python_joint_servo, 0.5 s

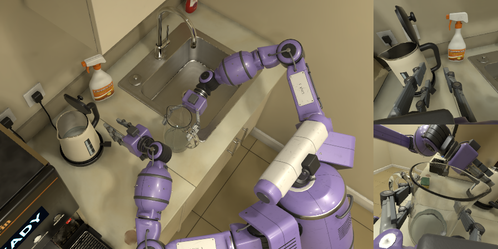R joints 134 72 -123 99 -154 -47 -120, 592 5 1051, -5 96 -27, 100 5 0, 107. L joints 84 67 -43 112 25 -66 67, 775 154 1081, 92 -7 -38, -6 -100 4, 42. Torso joints 387. Camera 210 599 2339, 25 -43 -87, -81 -59 7
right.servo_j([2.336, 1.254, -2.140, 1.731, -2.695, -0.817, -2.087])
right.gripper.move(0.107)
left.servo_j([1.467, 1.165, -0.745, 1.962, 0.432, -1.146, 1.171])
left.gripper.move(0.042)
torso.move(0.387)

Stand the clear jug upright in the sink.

right.servo_j([2.433, 1.275, -2.175, 1.744, -2.697, -0.834, -2.021])
right.gripper.move(0.072)
left.servo_j([1.414, 1.481, -0.631, 2.213, 0.877, -1.306, 1.133])
